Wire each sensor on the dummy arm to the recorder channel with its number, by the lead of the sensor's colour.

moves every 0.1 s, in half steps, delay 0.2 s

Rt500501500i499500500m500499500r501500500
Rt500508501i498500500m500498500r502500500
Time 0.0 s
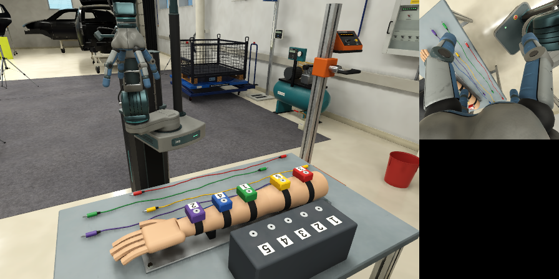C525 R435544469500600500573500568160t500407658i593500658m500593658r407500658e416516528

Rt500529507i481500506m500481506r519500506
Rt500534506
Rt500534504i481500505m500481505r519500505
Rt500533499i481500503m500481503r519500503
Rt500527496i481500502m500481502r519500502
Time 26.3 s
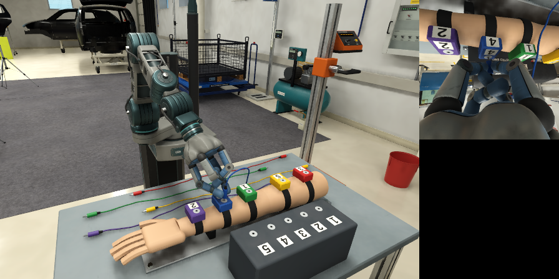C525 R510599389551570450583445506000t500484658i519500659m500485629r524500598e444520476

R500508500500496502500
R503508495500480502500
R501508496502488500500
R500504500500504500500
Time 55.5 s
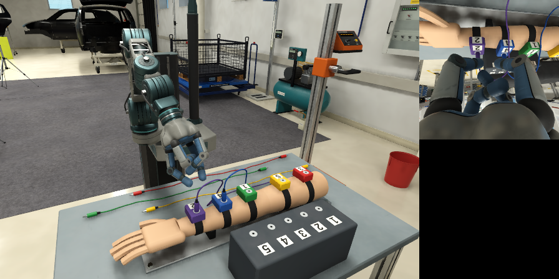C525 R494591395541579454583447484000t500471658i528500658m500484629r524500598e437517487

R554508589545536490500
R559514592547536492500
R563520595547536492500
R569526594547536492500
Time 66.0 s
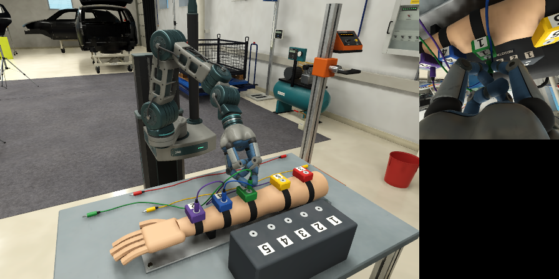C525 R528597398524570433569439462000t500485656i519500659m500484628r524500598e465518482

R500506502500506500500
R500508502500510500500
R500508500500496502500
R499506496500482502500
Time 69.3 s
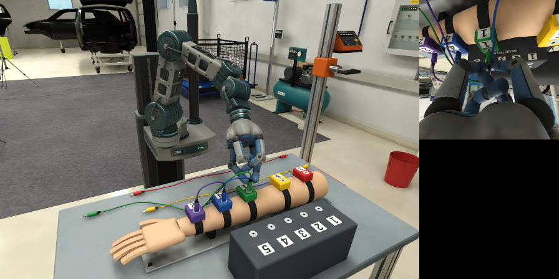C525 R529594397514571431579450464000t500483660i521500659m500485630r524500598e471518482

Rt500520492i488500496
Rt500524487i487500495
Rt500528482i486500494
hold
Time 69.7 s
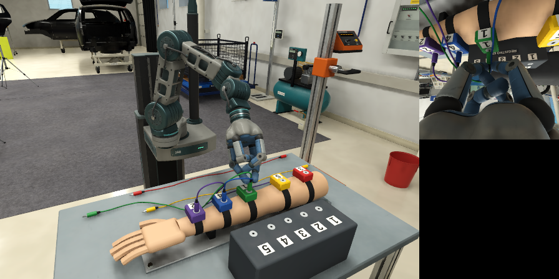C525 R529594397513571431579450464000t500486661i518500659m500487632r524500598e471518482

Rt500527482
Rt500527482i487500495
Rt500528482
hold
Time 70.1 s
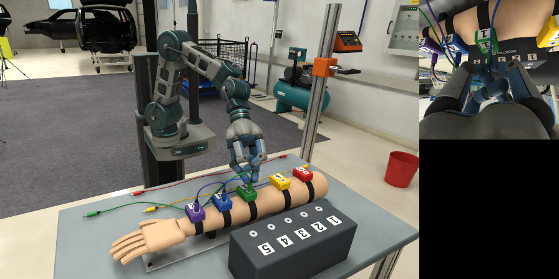C525 R529594397514571431579450464000t500488659i517500659m500488631r524500598e471518482

R502502498
R502506498
R500512500
R500520500
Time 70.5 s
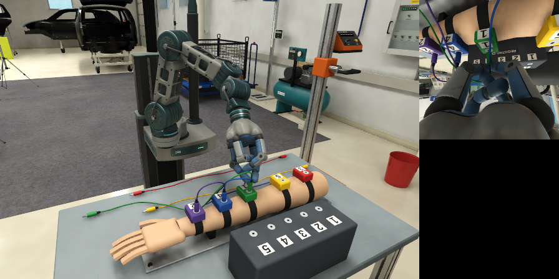C525 R529594397514571431578449464000t500488659i517500660m500488631r524500598e471518482

R500526500
R502532498t500507496
R502532498t500510493
R503536497t500513491
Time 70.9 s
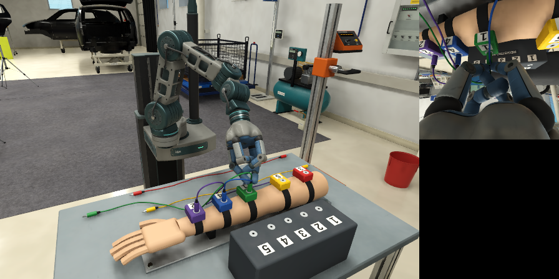C525 R529595398514570430578449464000t500488659i516500659m500488631r524500598e471518481

R502542498t500517489
R502546498t500521487e511512485
Rt500523487
R503548495
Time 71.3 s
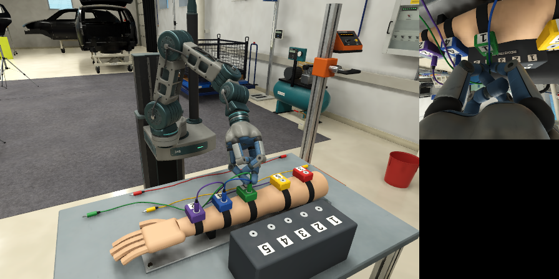C525 R529596398514569429578447465000t500488657i515500659m500487629r524500598e471518481

R503548495
hold
R503542495
R503530495
R503516495
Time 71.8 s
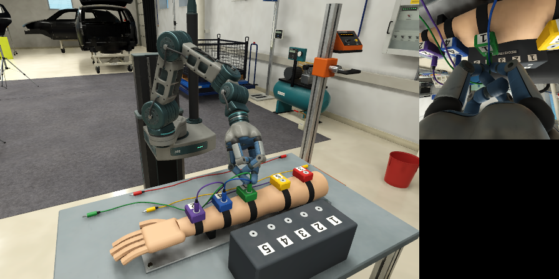C525 R529596398515569429577447465000t500488657i515500658m500487630r524500598e471519481

R503504495
R503496495
R502490498500500502500t500508498
R502490498t500512496
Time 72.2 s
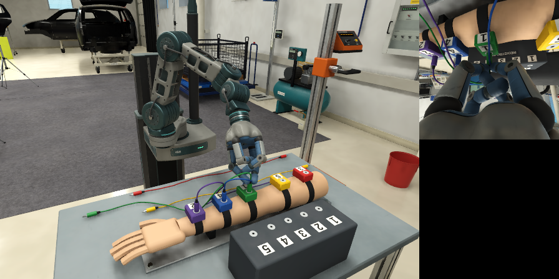C525 R529595398514571431579450464000t500488658i516500659m500487630r524500598e471519481

R502492498t500517494
Rt500522489
Rt500526485
Rt500528482
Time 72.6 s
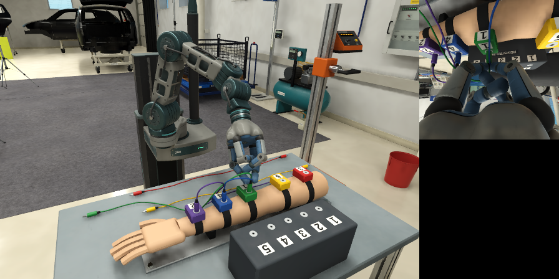C525 R529594398513571431579450464000t500486661i516500660m500487631r524500598e471518481

Rt500502497i507500500
Rt500490499
Rt500490499i507500500
Rt500490498i507500499
Rt500488498i507500499
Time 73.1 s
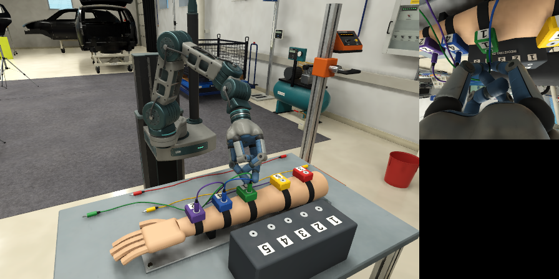C525 R529594397513571431579450464000t500482659i521500660m500485629r524500598e471518481

Rt500492499
Rt500496500i503500499
Rt500501500i501500499
hold
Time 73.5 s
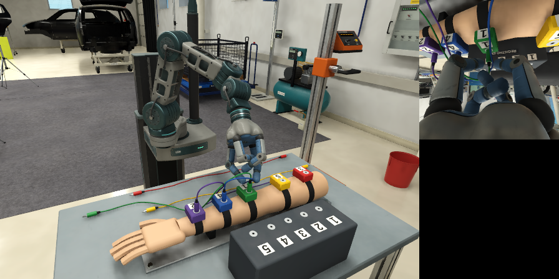C525 R529594397513571431579450464000t500470657i528500659m500484629r524500598e471518481

hold
hold
hold
R500492510
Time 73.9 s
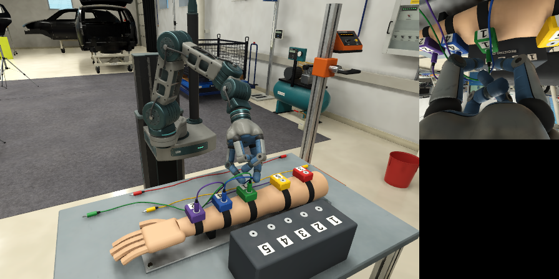C525 R529594397513571431579450464000t500471657i528500658m500484629r524500598e471518481

R501484522
R506476540505504497500
R513474550513508493500
R525476560522516489500
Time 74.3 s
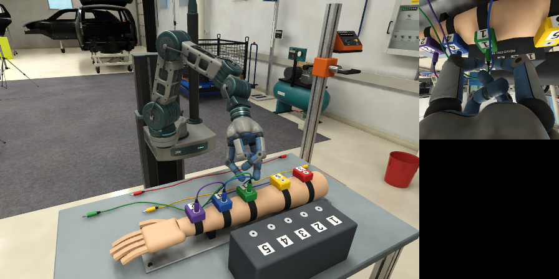C525 R529592401513571431579450464000t500471657i528500658m500484629r524500598e469517483

R535484566532522485500
R548494573541528481500
R558502580544530478500
R567510586544530478500
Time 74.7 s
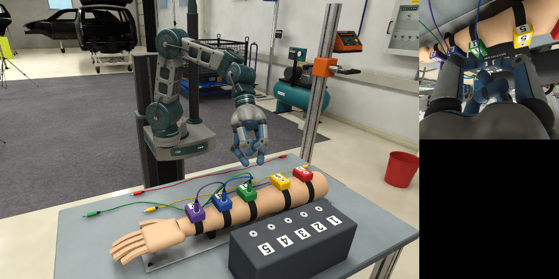C525 R535588414513581443568451446000t500471657i528500658m500484629r524500598e470517485

R572518589544530478500
R576524588544530478500
R578528586544530478500
R580534585544528478500
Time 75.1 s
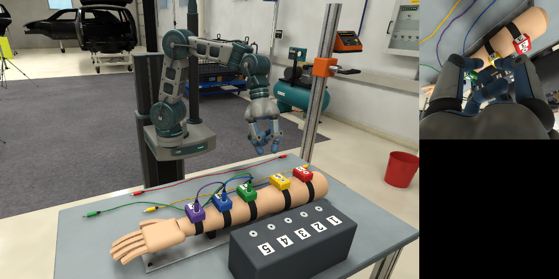C525 R549590432517593467547463420000t500471657i528500658m500484629r524500598e477518485

R579540583544528478500
R579546581544528476500
R578550577544528476500
R576554576546528476500
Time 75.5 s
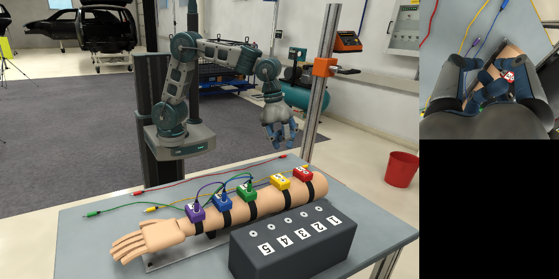C525 R566598450526596491524484404000t500471657i528500658m500484629r524500598e484520481

R573558572548530475500
R567562563548530475500e537532472
R559562555546530476500
R546556543542528477500
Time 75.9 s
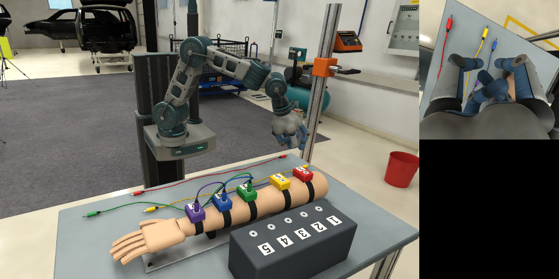C525 R582609466542590513503513401000t500471657i528500658m500484629r524500598e493525477

R536550533537524480500
R523546522529520484500
R515542513524516487500
R510534508516510490500
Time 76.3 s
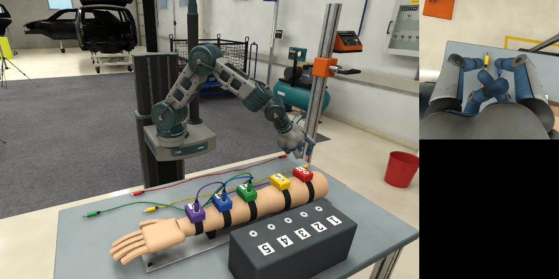C525 R592620475558577527489540409000t500471657i528500658m500484629r524500598e499531473

R505526505509506494500
R502516502
R500510500502502500500
hold
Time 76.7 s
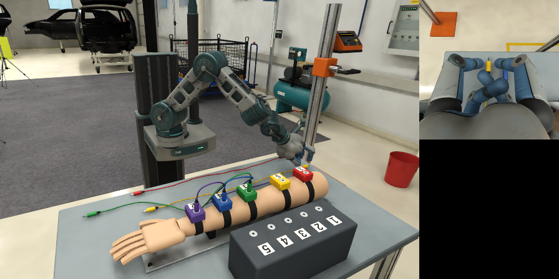C525 R594626477564571530485549414000t500471657i528500658m500484629r524500598e502534470

hold
hold
hold
hold
R505510503
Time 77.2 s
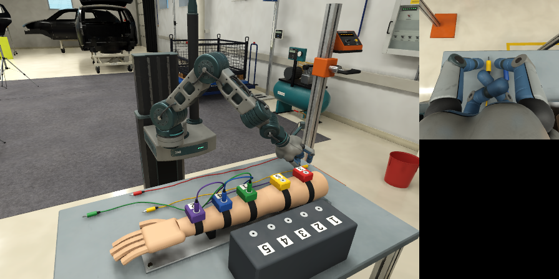C525 R594627477564571530485550415000t500471657i528500658m500484629r524500598e502534470

R509522504
R509530504
R507530503
R502528502
R502522500
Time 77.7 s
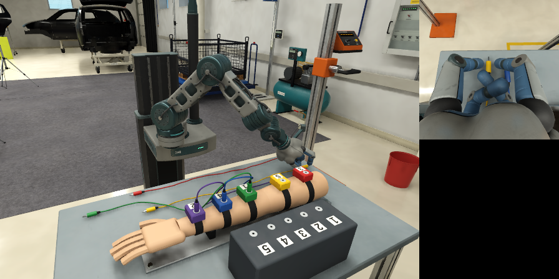C525 R595632478564571530485550415000t500471657i528500658m500484629r524500598e506537470

R498514500
R498508500
hold
hold
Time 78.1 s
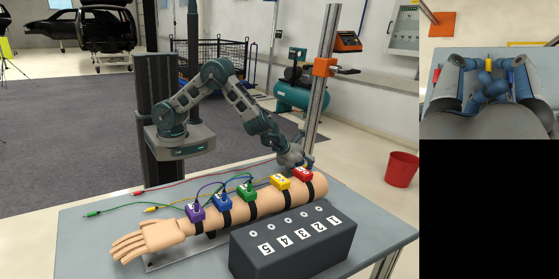C525 R596636478564571530485550415000t500471657i528500658m500484629r524500598e507539469

hold
Rt500511500i492500500
Rt500513500i493500501
Ri493500501
Rt500509499i492500499
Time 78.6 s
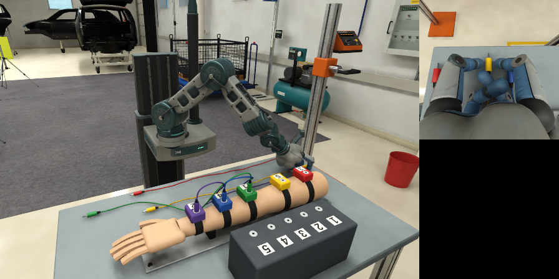C525 R596636478564571530485550415000t500478658i524500658m500484629r524500598e507539469

R500504498500500500500t500511498
Rt500514496i489500497
Rt500516494i489500497
Rt500516492i488500496
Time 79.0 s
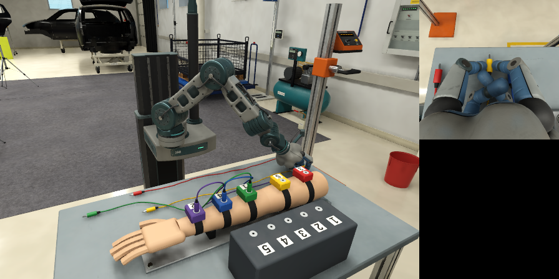C525 R596635478564570531485551415000t500482659i520500659m500484629r524500598e507539469

Rt500517490i486500495
Rt500515489i484500492
Rt500513490i483500492
Rt500513490i484500492
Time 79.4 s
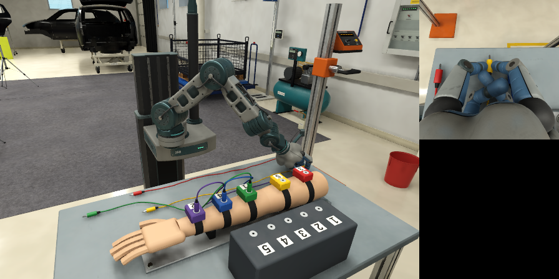C525 R596635478565570531486551415000t500484659i519500659m500485630r524500598e507539469

hold
R498504500t500514493
R500500500t500515495i484500492
hold
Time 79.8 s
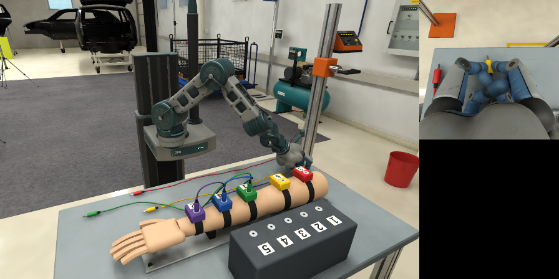C525 R596636478565570530485550415000t500484656i519500659m500484628r524500598e507539469

R500500500
hold
hold
R500498500
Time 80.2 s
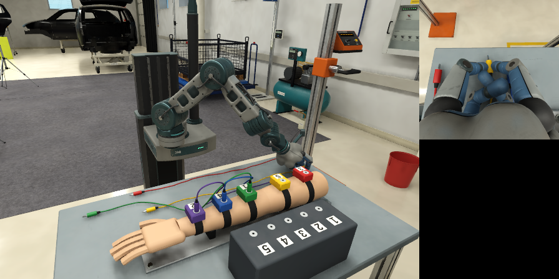C525 R596635478564570530485550415000t500484658i519500659m500485629r524500598e507539469

R500494500
R498486498
R493474497498498500500
R488462492493496504500
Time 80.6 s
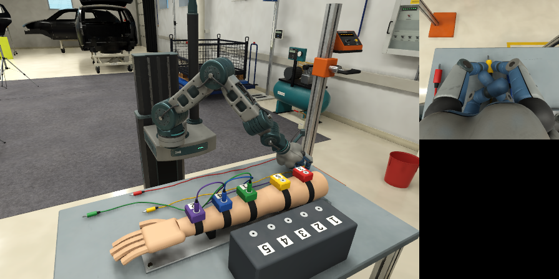C525 R596635478564571530485550415000t500484658i519500659m500485629r524500598e506538469

R483450489485492505500
R476440485477486509500
R468432476468480513500
R460428468461476517500
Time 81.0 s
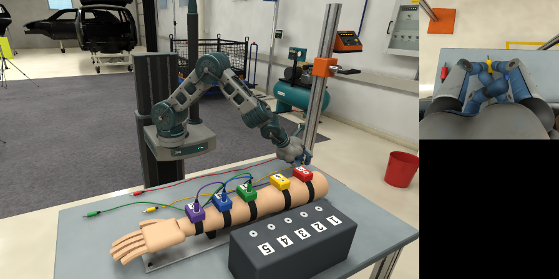C525 R592624476560576527489541409000t500484658i519500659m500485629r524500598e500531472

R452426459453474520500
R445426452451472521500
R439428446449470521500
R436434440449470521500
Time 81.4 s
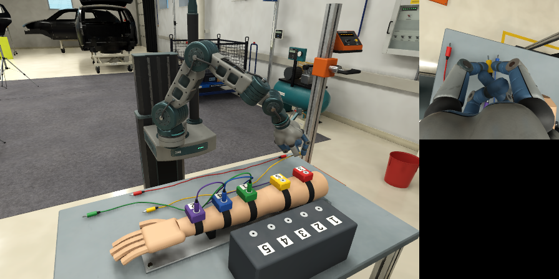C525 R583611468548587513500514401000t500484658i519500659m500485629r524500598e490523479

R437440436450470523500
R438448431450472523500
R439454427449472521500
R442462422447470522500
